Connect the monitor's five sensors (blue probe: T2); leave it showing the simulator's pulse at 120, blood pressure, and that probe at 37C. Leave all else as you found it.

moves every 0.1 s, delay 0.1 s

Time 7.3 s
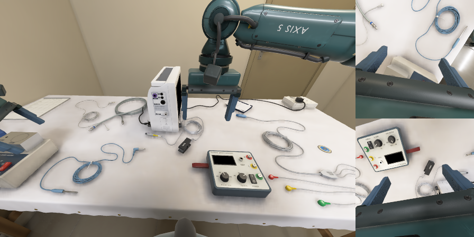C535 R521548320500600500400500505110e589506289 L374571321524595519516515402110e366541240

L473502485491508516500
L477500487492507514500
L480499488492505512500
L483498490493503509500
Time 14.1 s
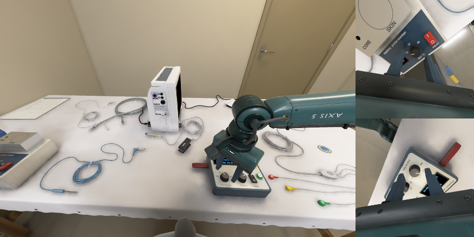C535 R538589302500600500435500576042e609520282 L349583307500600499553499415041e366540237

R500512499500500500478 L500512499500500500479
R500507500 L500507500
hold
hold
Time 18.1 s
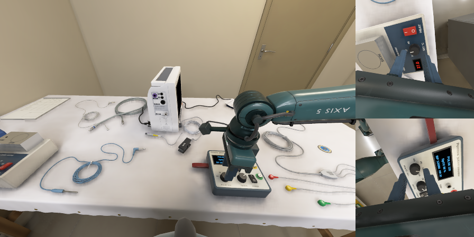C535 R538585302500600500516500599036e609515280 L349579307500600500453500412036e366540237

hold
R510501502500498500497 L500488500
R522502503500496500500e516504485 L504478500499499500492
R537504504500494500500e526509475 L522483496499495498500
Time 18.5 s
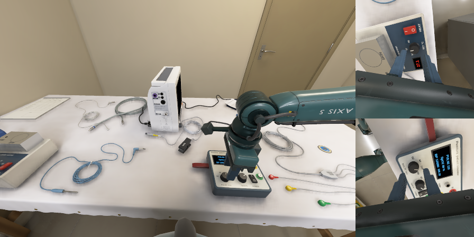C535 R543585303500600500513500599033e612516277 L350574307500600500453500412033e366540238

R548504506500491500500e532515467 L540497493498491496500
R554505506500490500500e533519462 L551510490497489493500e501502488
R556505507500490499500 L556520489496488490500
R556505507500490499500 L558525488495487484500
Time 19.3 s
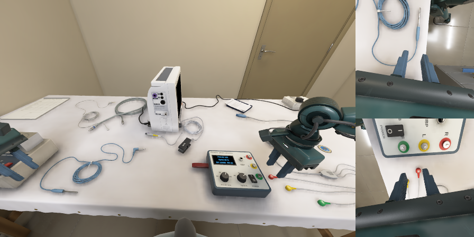C535 R582593307499600500488500599033e631532250 L394588299544589493485499401028e366540229

R504519501500499499500 L533521494498492481500
R500511500 L518521496499495489500e499504496
L507520498e500504500
L501512500
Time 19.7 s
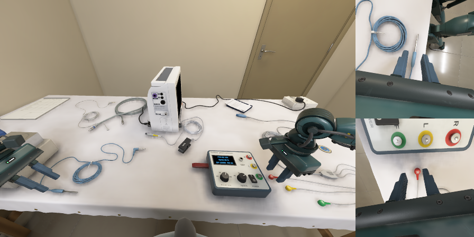C535 R583598307500600500487500599033e632533250 L403596297560580495493499400028e366541227

L500505500
hold
R500500500
hold
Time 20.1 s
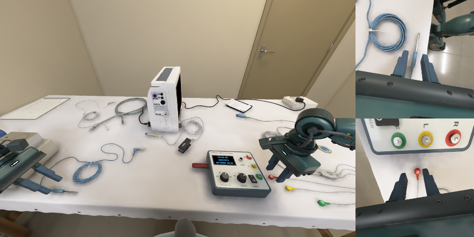C535 R583598307500600500487500599033e632533250 L403598297560580495493499400028e366541227

hold
L500499500
hold
hold
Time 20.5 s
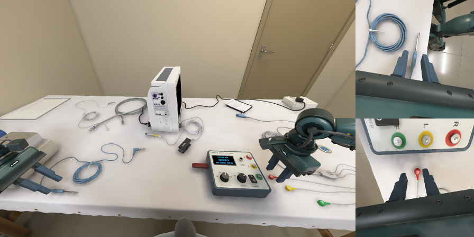C535 R583598307500600500487500599033e632533250 L403598297560580495493499400028e366541227

hold
L500501500
L500503499
L500505499
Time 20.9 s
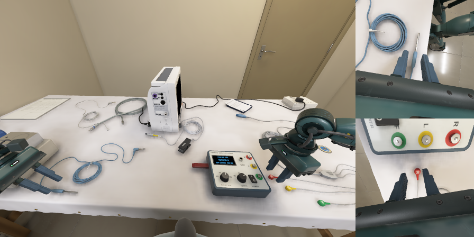C535 R583598307500600500487500599033e632533250 L403598297560580495493499400028e366541227

L500505499
L501505499
L501506499500499500500
L501506499
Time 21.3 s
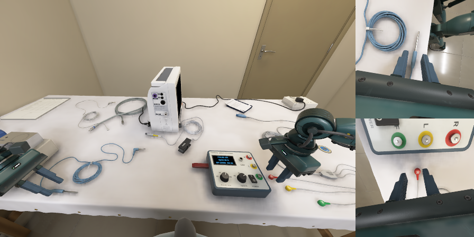C535 R583598307500600500487500599033e632533250 L404600297560580495493499400028e366540227

L500505499
L500505499
L500505499
L500505500
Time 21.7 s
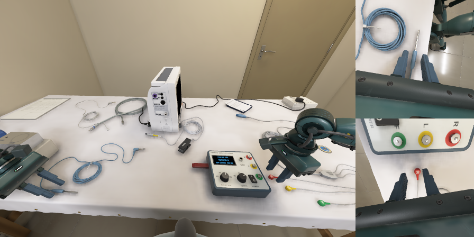C535 R583598307500600500487500599033e632533250 L404603296560580496494499400028e366540227

L500506500
L500506500
L500505500
L500500500
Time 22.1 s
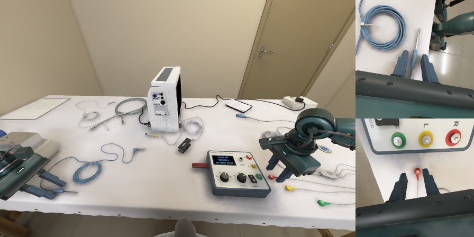C535 R583598307500600500487500599033e631533251 L404604296560580496494499400028e366540228

hold
hold
hold
hold
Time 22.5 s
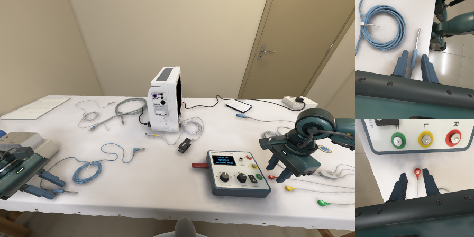C535 R583598307500600500487500599033e632533250 L404604296560580496494499400027e366540228

hold
L501500500500500500472
hold
hold
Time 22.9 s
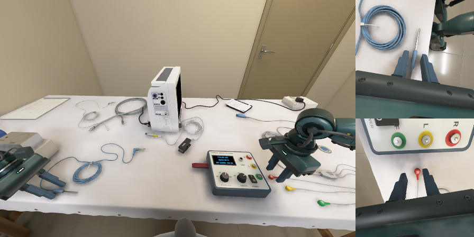C535 R583598307500600500487500599033e632533250 L404604296560580496494499400017e366540228

hold
hold
hold
hold
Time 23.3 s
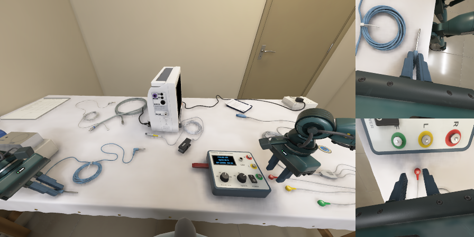C535 R583598307500600500487500599033e632533250 L404604296560580496494499400008e366540228

hold
L500486500
L499470500
L496454502500501502500
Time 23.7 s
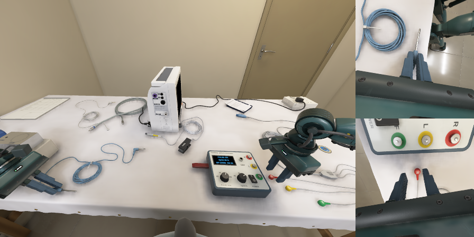C535 R583598307500600500487500599033e632533250 L403595296560580496494499400008e366540226

L491446504501503506500
L478453510502508515500
L465466516503513524500
L458476520505515529500
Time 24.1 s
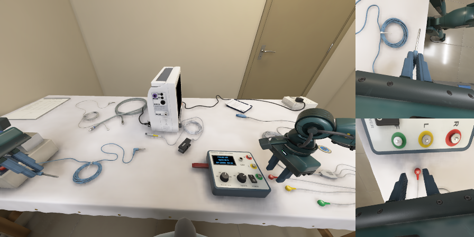C535 R583598307500600500487500599033e632533250 L395579300541591492482500402008e366540231

L456481521507516531500
L455482522509516531500
L455481524511516530500
L455479524513516529500
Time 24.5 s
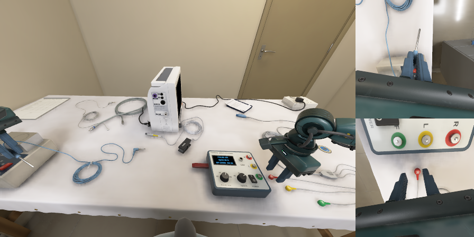C535 R583598307500600500487500599033e632533250 L376570309497600501460499408008e366540240

L456479525515516529500
L456478526516516528500
L457477526517517527500
L459476526519517526500
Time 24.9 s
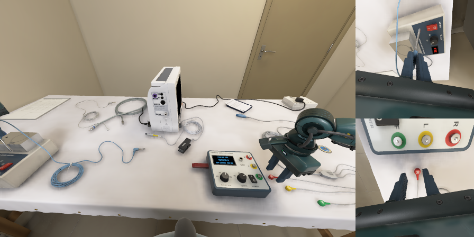C535 R583598307500600500487500599033e632533250 L357561320462588527440499420008e366540237

L462477526520516524500e500502474
Re500503501 L467486522518514520500e501503475
L475497517515512515500
L487510510510507508500
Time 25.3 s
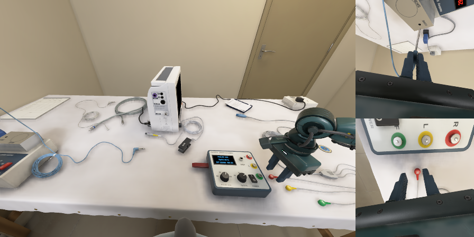C535 R583598307500600500487500599033e632534250 L343555329448564557426499433008e366540227

L495519504503503503500
L499515501
L500506500
hold
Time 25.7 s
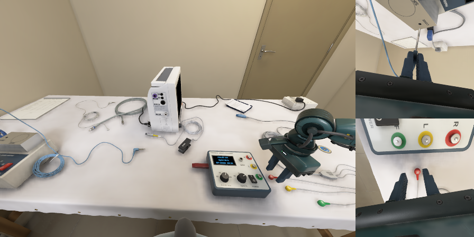C535 R583598307500600500487500599033e632534250 L341560330447561560424499435008e366540224

hold
hold
L500501500
L500503500
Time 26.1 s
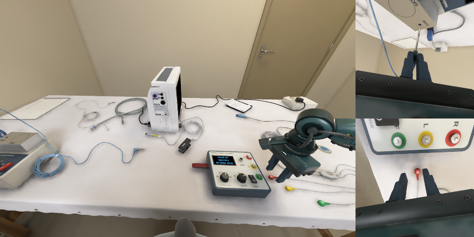C535 R583598307500600500487500599033e632534250 L342560330448561560424499435008e366540224

L500505501
L500505501
L499505501
L498504501
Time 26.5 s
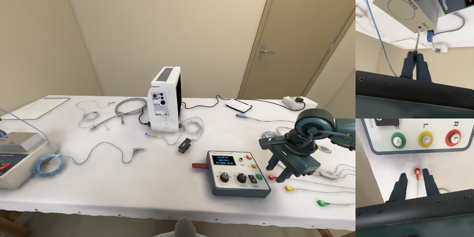C535 R583598307500600500487500599033e632534250 L341563330448561560424499435008e366540224

L498503502
L498502503
L497502502
L497502502
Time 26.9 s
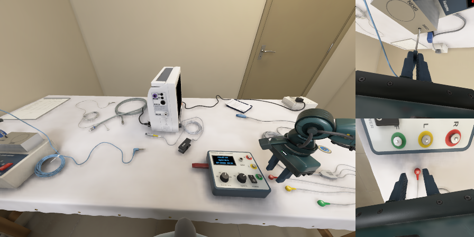C535 R583598307500600500487500599033e632534250 L340564331447561560424499435008e366540225

L499503501
L501504500
L501504499
hold
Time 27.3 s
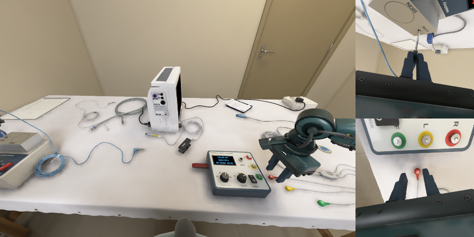C535 R583598307500600500487500599033e632534250 L340565331447561560424499435008e366540225

hold
hold
hold
L500508500
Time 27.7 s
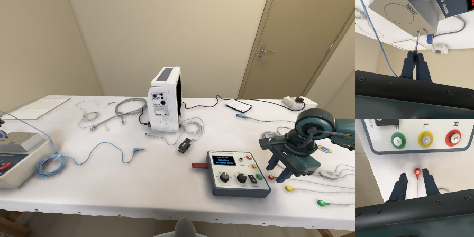C535 R583598307500600500487500599033e632534250 L340565331447561560424499435008e366540225

L500516500
L500518500
L500515500
L501509500
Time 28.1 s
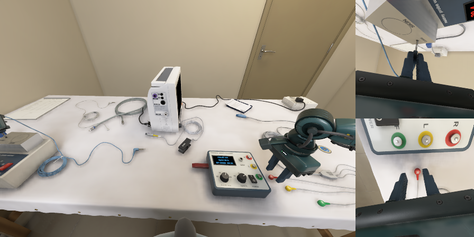C535 R583598307500600500487500599033e632534250 L340573331447561560424499435008e366540225

hold
hold
hold
R501503501500504500500
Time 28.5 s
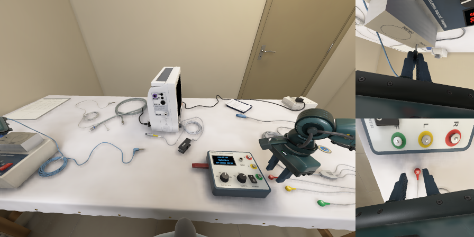C535 R583598307500600500488500599033e632534250 L340573331447561560424499435008e366540225

R502506502500509500500
R503509503500512500500
R502511504500512500500e499498503
R501512503500508500500
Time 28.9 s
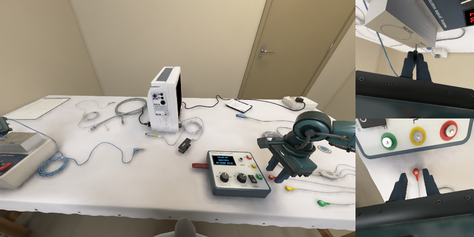C535 R584602308500600500503500600033e631534251 L340572331447561560424499435008e366540225

R500511501
R500508499500501500500
hold
hold
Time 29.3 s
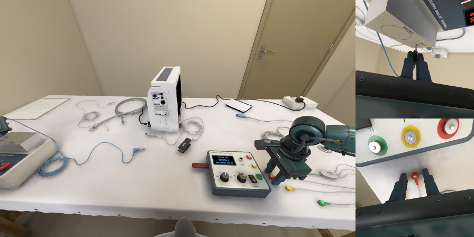C535 R584605309500600500506500600033e631534252 L340572331447561560424499435008e366540225

R500499500500500500467
hold
hold
hold
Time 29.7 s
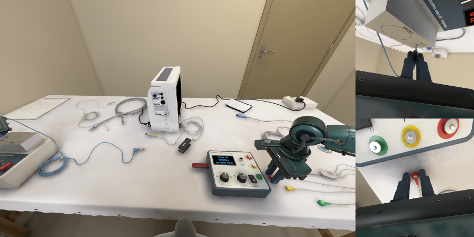C535 R584605309500600500506500600015e631534252 L340572331447561560424499435008e366540225

hold
hold
hold
hold
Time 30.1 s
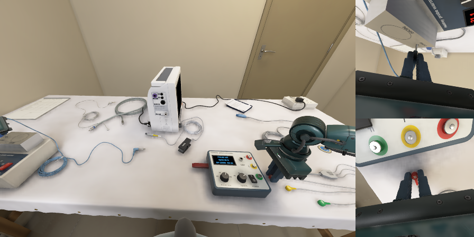C535 R584605309500600500506500600015e631534252 L340572331447561560424499435008e366540225

L500500500500500500522
hold
hold
hold
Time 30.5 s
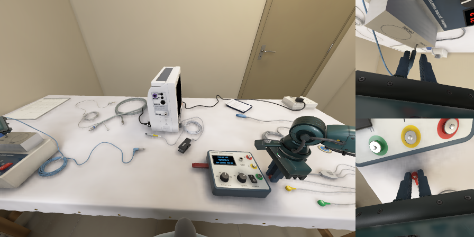C535 R584605309500600500506500600015e631534252 L340572331447561560424499435030e366540225

hold
hold
R500495500 L504497495
R500485501 L512492485
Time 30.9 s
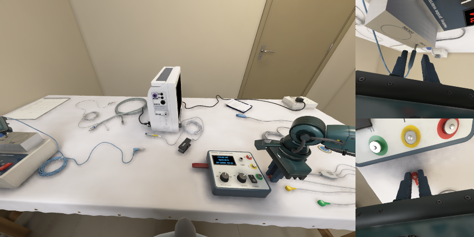C535 R584604308500600500506500600015e631534252 L341572330447561560424499435030e367539224

R500472501 L521482478
R500459501 L529470475499498498500e503502484
R492460507 L539475482494494493500
R477471518 L551498496487489487500
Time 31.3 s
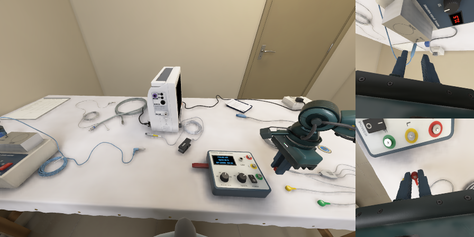C535 R583589310500600500506500600015e631531252 L353562321448565556427500432030e367540220

R467485527 L561517508483486482500
R464497528e477484540 L564522512483484480500
R471505522e480489531 L565521511484483478500
R484511513 L565521511485484478500
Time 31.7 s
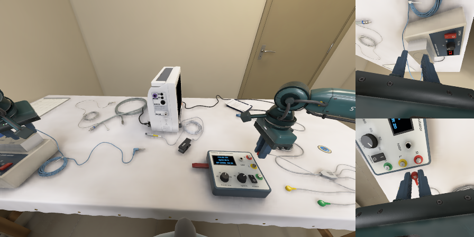C535 R570586321501600500506500600015e622524268 L380570325461588526444500417030e367541248

R493511505 L566520511486485477500
L567519511488484476500e516503548
R500502500 L567519512490484475500e516502538
L567518513492484475500e517507533
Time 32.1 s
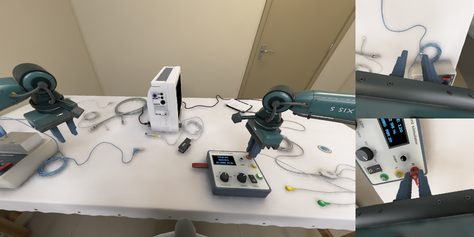C535 R568589322500600500506500600015e621524270 L409578330491600503465500406030e374543269

L567517513493484474500e515512526
L567516514495484474500e513514520
L567515515497484474500e511514515
L565514516498485474500
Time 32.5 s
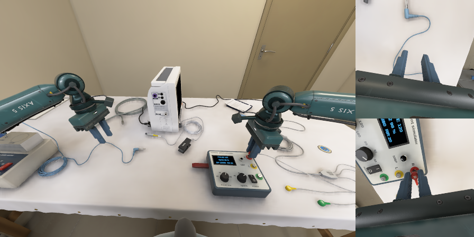C535 R568589322500600500506500600015e621525270 L438585336528596497489500401030e381548279

L555516514499487477500
L540519511501490483500
L524522507502493489500
L510523504
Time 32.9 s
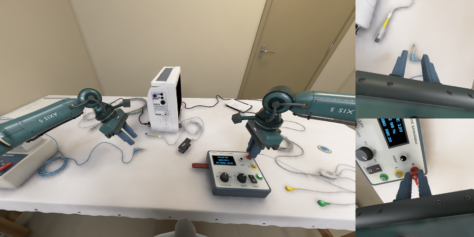C535 R568589322500600500506500600015e621525270 L456593341551586502504500400030e383555282

L502518501
L499508501
L499502500500500500500
hold
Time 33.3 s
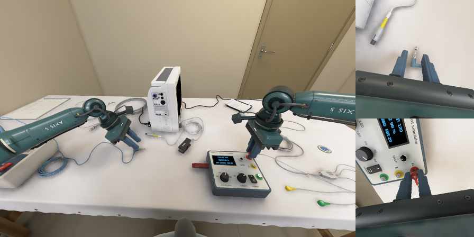C535 R568589322500600500506500600015e621525270 L457598341552585503505500400030e383557281

hold
R500504500
R501508500
R501510500
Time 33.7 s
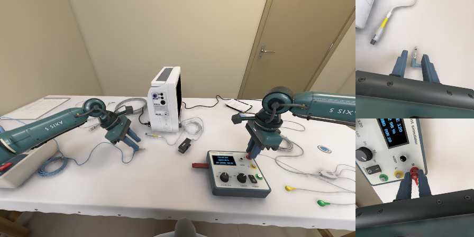C535 R568591322500600500506500600015e621525270 L457598341552585503505500400030e383557281

R500510500
R501514500
R501517499 L500501501
R501518499
